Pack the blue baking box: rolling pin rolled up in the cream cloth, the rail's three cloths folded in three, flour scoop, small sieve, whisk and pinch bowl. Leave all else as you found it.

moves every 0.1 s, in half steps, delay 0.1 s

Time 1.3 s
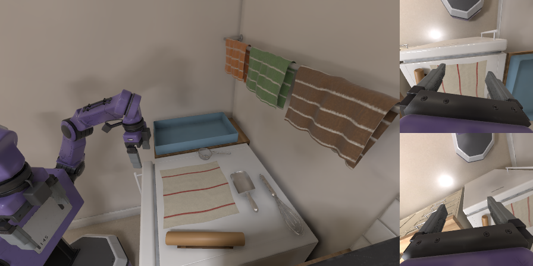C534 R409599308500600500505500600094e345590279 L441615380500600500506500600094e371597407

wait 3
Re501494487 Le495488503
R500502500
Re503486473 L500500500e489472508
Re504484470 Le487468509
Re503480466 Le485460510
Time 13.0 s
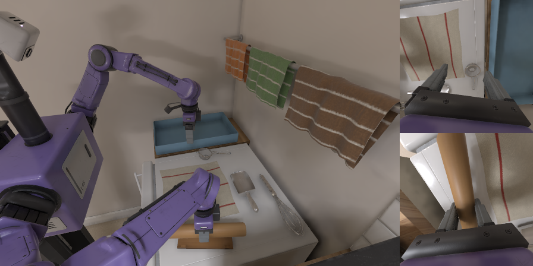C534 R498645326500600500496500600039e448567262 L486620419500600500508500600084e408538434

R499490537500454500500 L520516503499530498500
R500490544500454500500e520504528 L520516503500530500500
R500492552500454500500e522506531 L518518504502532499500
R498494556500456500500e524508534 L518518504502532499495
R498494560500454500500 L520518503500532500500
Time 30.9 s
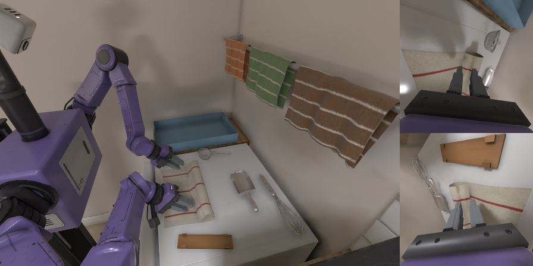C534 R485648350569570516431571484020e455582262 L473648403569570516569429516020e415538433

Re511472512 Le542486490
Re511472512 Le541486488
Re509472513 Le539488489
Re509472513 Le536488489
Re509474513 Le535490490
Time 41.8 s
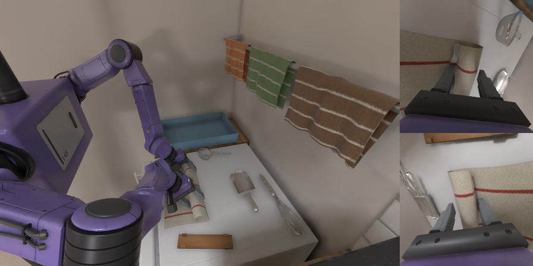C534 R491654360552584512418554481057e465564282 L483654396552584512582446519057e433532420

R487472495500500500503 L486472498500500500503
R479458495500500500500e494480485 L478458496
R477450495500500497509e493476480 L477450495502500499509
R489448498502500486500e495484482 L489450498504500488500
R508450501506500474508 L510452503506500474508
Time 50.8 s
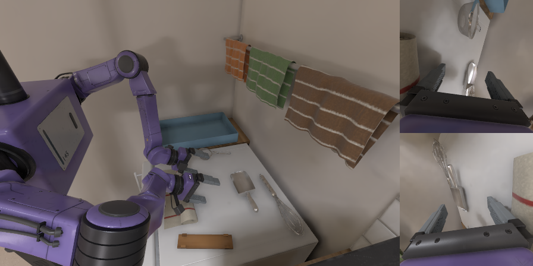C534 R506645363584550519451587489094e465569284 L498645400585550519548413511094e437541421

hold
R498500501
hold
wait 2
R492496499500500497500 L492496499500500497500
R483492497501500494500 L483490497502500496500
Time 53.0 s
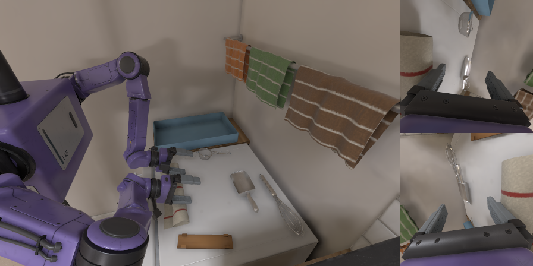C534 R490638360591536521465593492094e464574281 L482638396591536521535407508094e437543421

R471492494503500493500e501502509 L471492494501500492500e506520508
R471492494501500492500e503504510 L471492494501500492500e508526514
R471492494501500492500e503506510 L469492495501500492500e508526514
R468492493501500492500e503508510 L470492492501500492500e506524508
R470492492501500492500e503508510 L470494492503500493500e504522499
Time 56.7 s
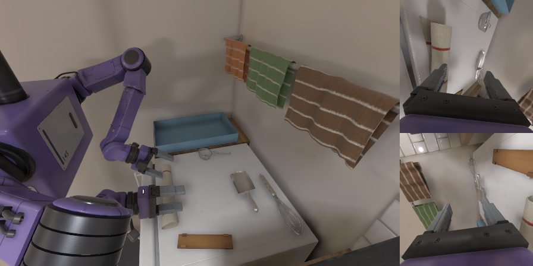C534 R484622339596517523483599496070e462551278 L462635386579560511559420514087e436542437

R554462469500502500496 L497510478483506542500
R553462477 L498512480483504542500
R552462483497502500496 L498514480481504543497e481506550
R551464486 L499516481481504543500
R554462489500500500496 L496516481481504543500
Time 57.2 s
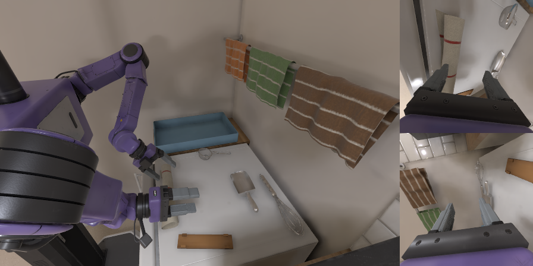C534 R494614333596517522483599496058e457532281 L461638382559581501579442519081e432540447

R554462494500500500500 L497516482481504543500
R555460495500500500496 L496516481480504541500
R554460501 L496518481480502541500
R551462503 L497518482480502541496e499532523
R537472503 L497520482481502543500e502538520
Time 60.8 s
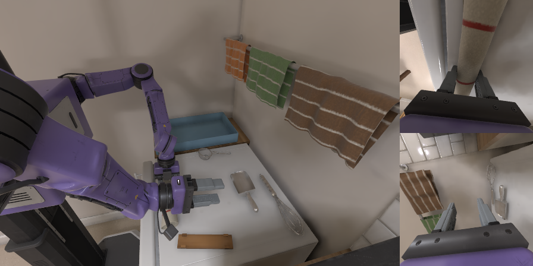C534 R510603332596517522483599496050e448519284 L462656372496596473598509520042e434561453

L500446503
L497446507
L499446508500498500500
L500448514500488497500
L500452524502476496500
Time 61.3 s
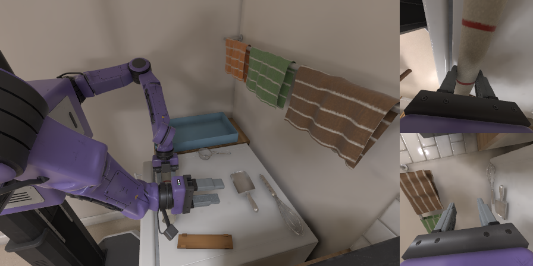C534 R510603332596517522483599496050e448518284 L461646373497596473598509520042e432555455

L504452541502466496500e470456534
L506452557502460496500e461456542
L508452573502460496500e451458552
L508454587502458496500e443460558
L508456597502458496500e435464561
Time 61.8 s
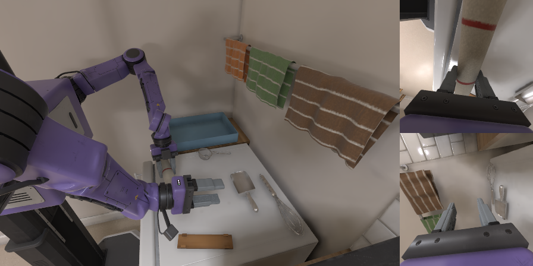C534 R510603332596517522483599496050e448519284 L462637381505597474591506540042e426546462

L509458606504458495500e429470562
L511462610504460495500
L514468613505458497500
L515476612503458498500
L516484609503458498500e435496543
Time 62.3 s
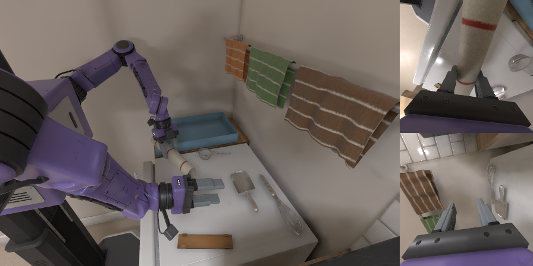C534 R510603332596517522483599496050e448518284 L465629401515597479576502565042e412540475

L516490606505460497500e440504540
L518494605505462497500e445506534
L520498608508464497500e452508529
L497498502500500500500
hold
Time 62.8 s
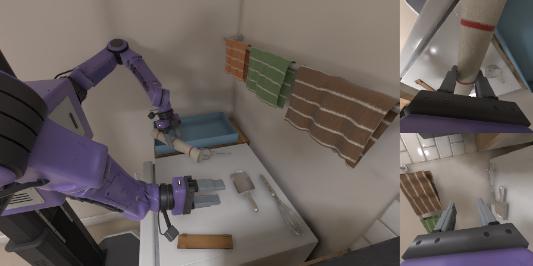C534 R510604331596517522483598496050e448518284 L467627415520597484563500578042e403540480

hold
hold
hold
hold
hold
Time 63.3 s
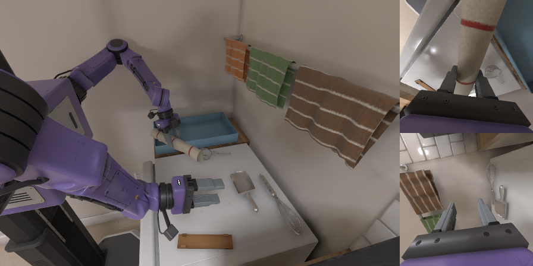C534 R510603332596517522483599496050e448519284 L467627416520597484563500578042e403540481

hold
Le502478489
Le506448471
Le510422451
Le511412439
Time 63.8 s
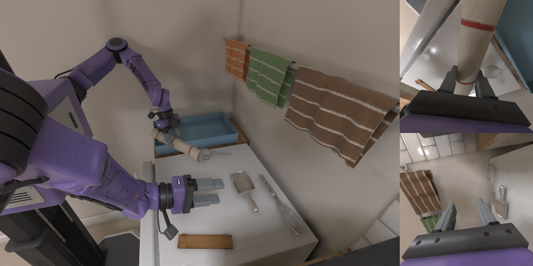C534 R510603332596517522483599496050e448519284 L467627416520597483563500578042e403537479

Le511410429
Le511416421
Le507434434
hold
hold
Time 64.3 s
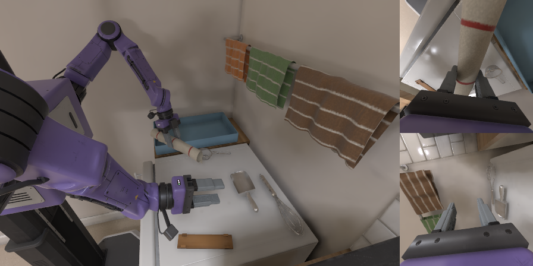C534 R510603332596517522483599496050e448519284 L467627416520597483563500578042e406521466

hold
hold
hold
hold
L510498532502490499500
L519498565503478498500
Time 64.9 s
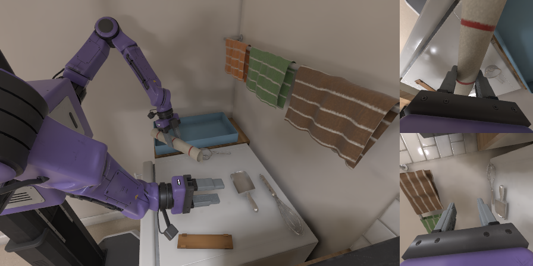C534 R510603332596517522483599496050e448519284 L467627416520597484563500578042e406519464

L529498592506468498500
L531500603506464498500
L534500603508464497500
L534500603508464497500e491502509
L533498599508464497500
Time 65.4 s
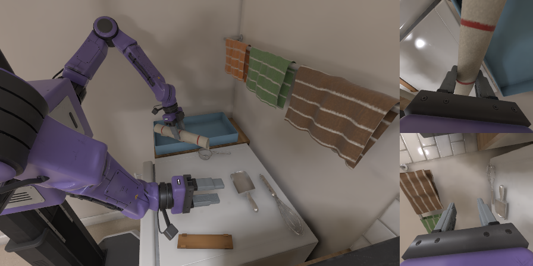C534 R510603332596517522483599496050e448519284 L473627434524597492545497589042e403518466

L533500599508464497500
L533500599508464497500
L533500599506464498500
L534500596506464498500
L533500595506464498500e514512502
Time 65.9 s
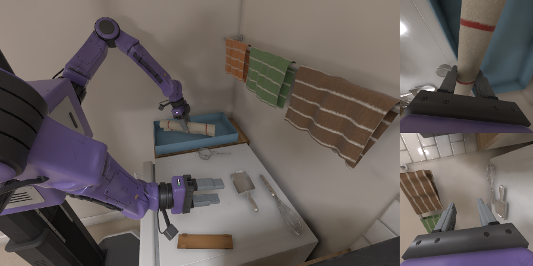C534 R510603332596517522483599496050e448519284 L480628453526596502522492597042e403519466

L533500592508464497500e517514500
L533502592508466497500
L534506589508470497500
L532508587507474500500
L534516586506478501500
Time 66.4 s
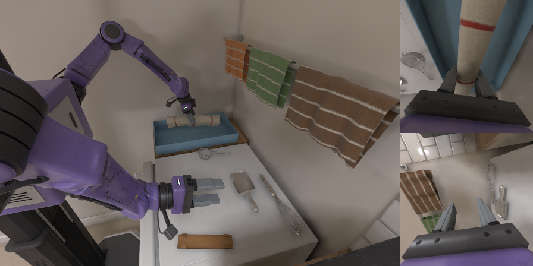C534 R510603332596517522483599496050e448519284 L486628472526596512499488599042e407522467

L533522585506480501500
L534528583504482499500
L533534582506482498500
L534538579506482498500
L532538573506482501500
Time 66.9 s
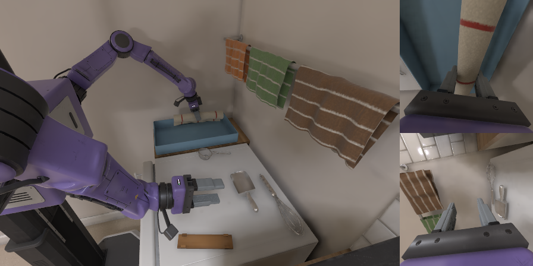C534 R510603332596517522483598496050e448518284 L493634489523595519485484598042e413531468

L523526553504486499500
hold
hold
L500498503
hold
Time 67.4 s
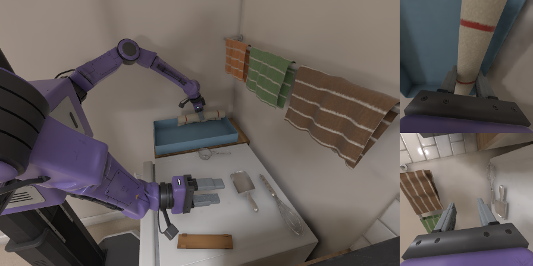C534 R510603332596517522483598496050e448518284 L497638497522595522478482596042e417539468

hold
hold
hold
hold
hold
L500512497
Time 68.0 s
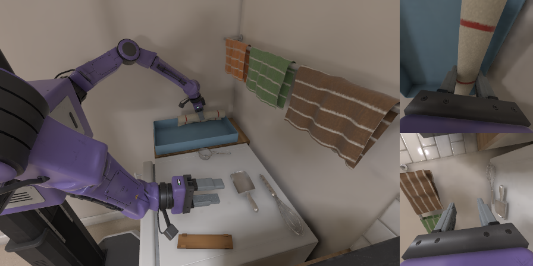C534 R510603332596517522483599496050e448519284 L497638497522595522478482596042e417539468

L504528495
L505540494
L505542494e514530500
L505540497
L502538499
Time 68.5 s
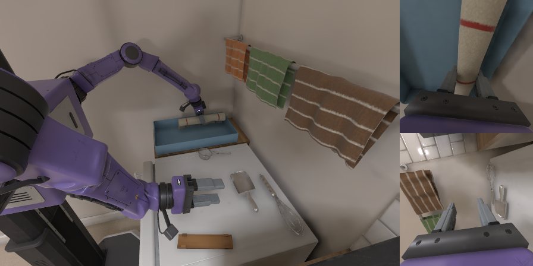C534 R510603332596517522483598496050e448519284 L498645496522595522478482596042e420542468

L502536503
L503534510
L502532516
L499528520
L498524521
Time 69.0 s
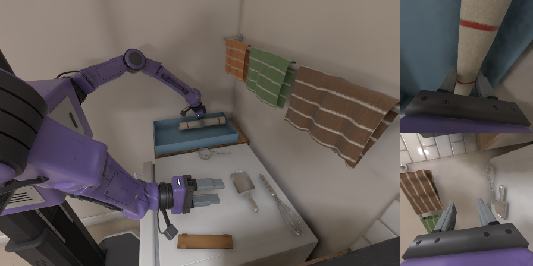C534 R510603332596517522483598496050e448518284 L498652498522595522478482596042e422548468

L497518520
L497514520
L496510518
L496508518
L496508515
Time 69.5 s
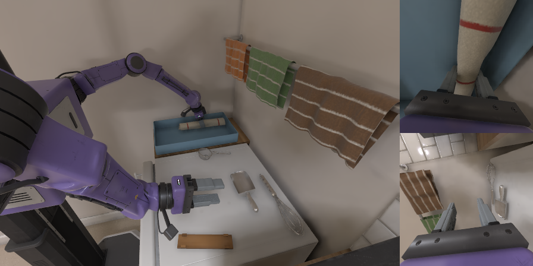C534 R510603332596517522483599496050e448518284 L498655501522595522478483596042e422553469

L496508512
hold
hold
hold
L498506501
L498506501501500502512
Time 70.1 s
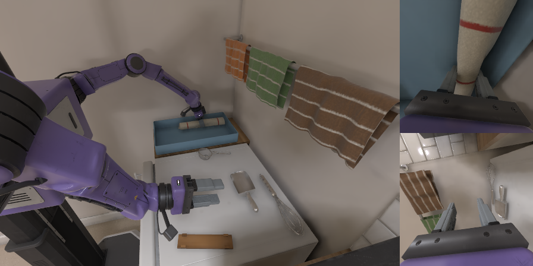C534 R510603332596517522483599496050e448519284 L498655503522595522478483596042e421553470

L498504501
L500498500
L500488497
L498476494
L493464490
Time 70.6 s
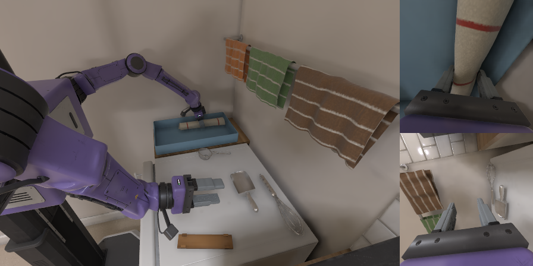C534 R510603332596517522483599496050e448519284 L498655503522595523478482596054e421553470

L490452490500500500503
L486446488
L484440484499502498500
L485438476497514495500e458448520
L488436462494528487496
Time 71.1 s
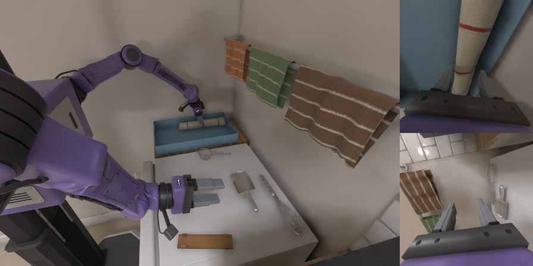C534 R510603332596517522483599496050e448519284 L495645501522595523479482596057e419544470

L491434445490538483500
L491432428491542480500
L490428414489544478500
L489428408491542480500
L491446428492532486500
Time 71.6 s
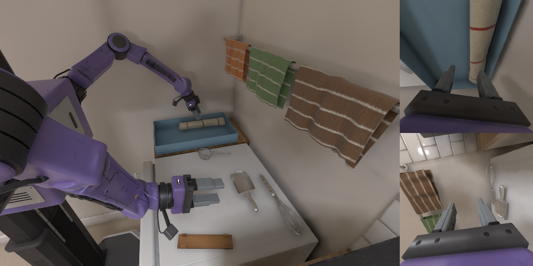C534 R510603332596517522483599496050e448519284 L493632489538592510502489599053e406534476

L494468457496518491497
L497488482498508497500
hold
hold
hold
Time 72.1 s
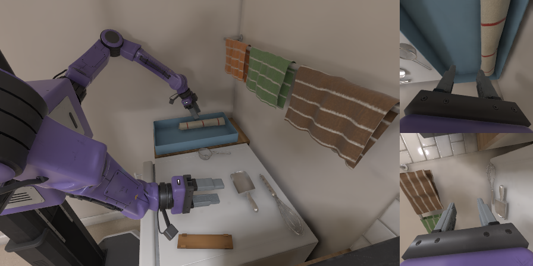C534 R510603332596517522483599496050e448519284 L492626481543590503512491599050e398531479

hold
hold
R511496512500500497500 L509494481510506500500
R522494521501500494497 L519488462520514501497
R532492529501500492500 L530482445529520499500e550454435
R538492529501500492500 L532482438532522500500e553452423
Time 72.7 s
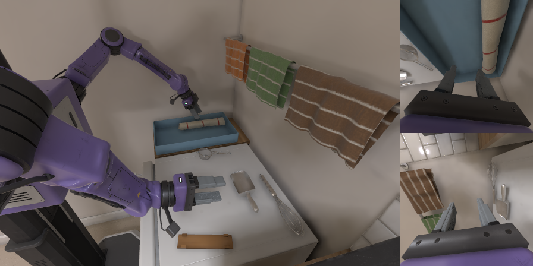C534 R512603334596515522485599496047e449519285 L494625478544590506517485597047e400529476

R538490532501500492500 L532480438533522499500e553452416
R536488533501500492500 L532478441533522499497e551456410
R533486536503500490500 L530478445533522499500e545460407
R533488536503500490496 L529476448533522499500e540466408
R533488536503498490500 L529476448533522499500e536472409
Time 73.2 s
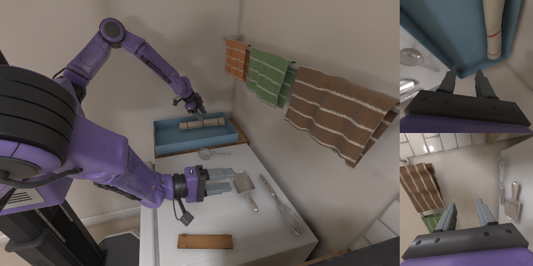C534 R519601341597509522491600498043e452522289 L500621466546586520530464588044e411519460

R533488536501498492500 L530474449533522499497
R530488535501500492500 L529476455533522499500
R528488536501500492497 L530474459532520497500
R528488539501500492500 L528472463531516492500
R529488538503500490500 L529470465531512485500
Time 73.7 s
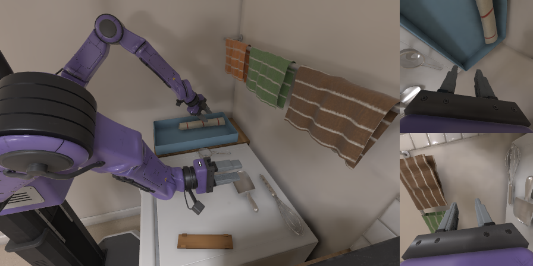C534 R526598348597503523497600499040e455525294 L506616457551580532542445572041e417515442

R528488539503500490500 L529468468533510481500e514494382
R527486538504500488500 L529466468534510479497e509500395
R525486539504500488500 L527464469533508477500e506504432
R523484543504500488500 L525464470532508475500e506506464
R521484544504500488500 L528462473532508475500e506506488
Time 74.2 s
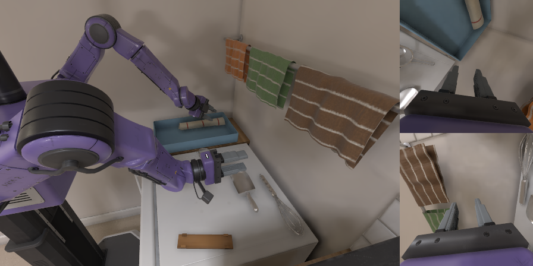C534 R531596355597495522505600501040e458529299 L512610451563564545538425554038e420514422

R520484545502500486497 L528462473532508475500e509508499
R521486544502500486500 L528460473532508475500e510510493
R521486544502498486500 L526460474532508475500e511512492
R521484544504498488500 L526460474533508477500e512516496
R520484542504500488500 L525460477533508477500e515518504
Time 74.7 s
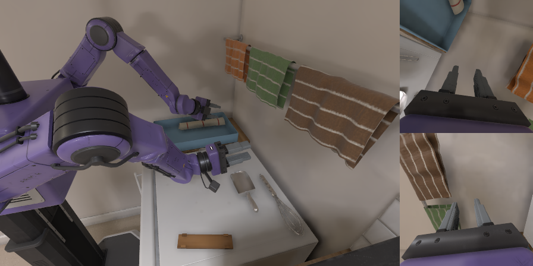C534 R536593364596486522514599503037e460533306 L517602446574542552526410535038e421515419

R518484543504500488500 L525462477533508477500e519522509
R520482542502500486500 L526460482532508475500e520522511
R520484542502500486500e500516544 L526462482532508475500e521524502
R523482540502500486500e495512552 L527462483532510475500e522528504
R522482538502500486500e495514552 L529464482528512473500e523530511
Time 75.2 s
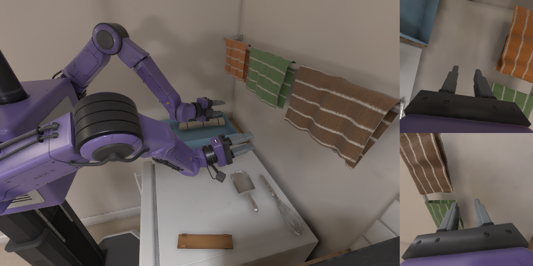C534 R540590372595477522523597505037e462538312 L522595442582517555513402512038e425519421

R524480537504500485500e497520544 L531464485522516469500e522532514
R523478535504500485500e495520545 L532466487517518466500
R523478535503500483500e493522549 L535466487516520464500
R523476535503500483500e494524546 L537466486515520462500
R524476534504500482500e496530540 L540466487515520462500
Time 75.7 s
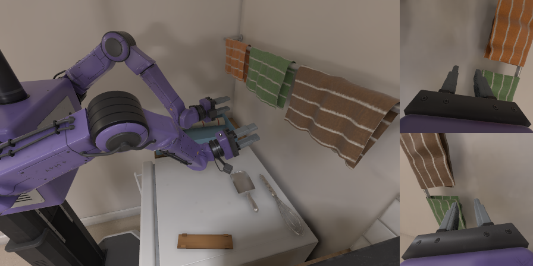C534 R545586380592466521533594507037e461541322 L529588439588491546491400498038e429525422

R524476534504500482500 L541468488516522464500
R525474532504500482500 L542468490516522464500
R525474532504500482500 L541468493516522464500
R525474532503500483500 L541468493516520464500
R525472532503498483500 L543470494516520464500
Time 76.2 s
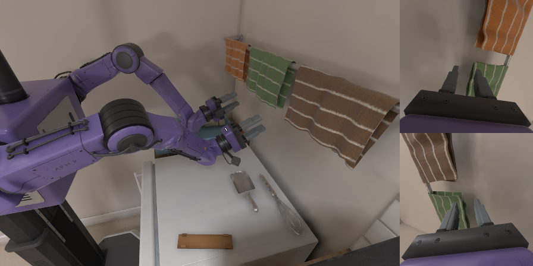C534 R550580386587455520544589510037e460548329 L537581437588465531466406491038e434535422

R525474529503498483500 L541472496515520465500
R517482520 L528480498512514475500
R510490510503500493500
hold
hold
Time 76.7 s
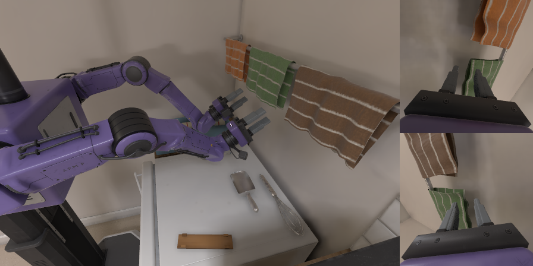C534 R554577391583447520552585512037e459555334 L544577436583447519448415488038e438546424

hold
hold
R506490501 L507492500
R511480502 L512480499
R516470501 L512470496
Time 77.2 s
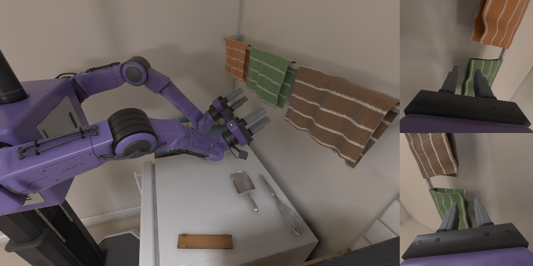C534 R554576391582447519552585512037e459556334 L544576436583447519448415488038e438547424

R517466500 L512466496
R517466500 L514466495
R518468502 L515468497
R513476501 L510478497
hold
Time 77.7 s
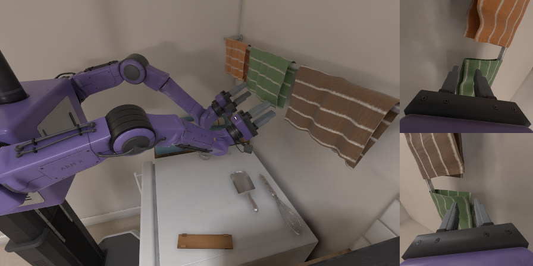C534 R558570391582447519552585512037e459554334 L547570435582447519448415488038e438544423

hold
hold
R500500500
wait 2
R497496500 L500496500
R497492500 L500492500
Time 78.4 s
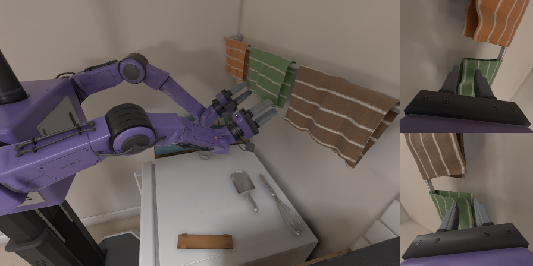C534 R558569391582447519552585512037e459553334 L547569435583447519448415487038e438544423

R497488500 L500490500
R499486498 L499488498
R502488499 L500488500
R504488499 L503490500
R508490501 L510490503
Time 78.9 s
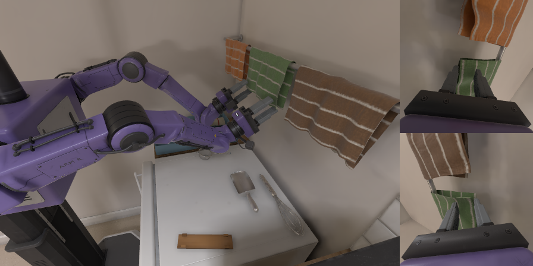C534 R558567391582447519552585512037e459551334 L547567435582447519448415487038e437543422

R512490504 L514492502
L511494502
R507498503500500500497
R501498502500500500509 L503498500500502500497
L500498500500500500508
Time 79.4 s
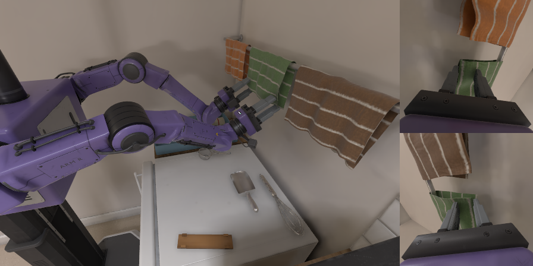C534 R560565391582447519552585512034e458552335 L549566436583447519448415487036e438543422

hold
hold
R500500500
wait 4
R500500500500500500490 L500500500500500500491
hold
